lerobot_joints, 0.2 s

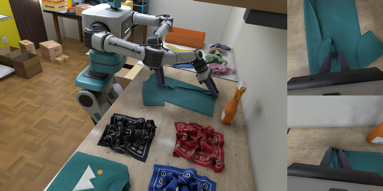R joints 87 16 -99 67 -127 61 -99, 721 -112 885, 64 -7 -76, -25 -96 -12, 28. L joints 92 -6 -95 94 75 -87 86, 402 -113 888, 30 -2 -96, -25 -97 -6, 28. Torso joints 329. Base. Camera 431 -1067 1466, -11 81 -58, 98 19 9
{"right_j1.pos": 87.1, "right_j2.pos": 16.4, "right_j3.pos": -99.1, "right_j4.pos": 67.0, "right_j5.pos": -127.1, "right_j6.pos": 61.2, "right_j7.pos": -98.9, "right_grip.pos": 22, "left_j1.pos": 92.1, "left_j2.pos": -5.9, "left_j3.pos": -95.2, "left_j4.pos": 94.0, "left_j5.pos": 74.6, "left_j6.pos": -86.6, "left_j7.pos": 86.1, "left_grip.pos": 22, "t1.pos": 329.3, "forward.pos": 0.0, "left.pos": 0.0, "turn_left.pos": 0.0}

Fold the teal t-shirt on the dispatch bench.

{"right_j1.pos": 87.8, "right_j2.pos": 14.3, "right_j3.pos": -100.0, "right_j4.pos": 65.0, "right_j5.pos": -126.3, "right_j6.pos": 63.7, "right_j7.pos": -100.9, "right_grip.pos": 22, "left_j1.pos": 91.4, "left_j2.pos": -4.8, "left_j3.pos": -94.5, "left_j4.pos": 94.9, "left_j5.pos": 74.0, "left_j6.pos": -85.1, "left_j7.pos": 86.4, "left_grip.pos": 22, "t1.pos": 329.1, "forward.pos": 0.0, "left.pos": 0.0, "turn_left.pos": 0.0}
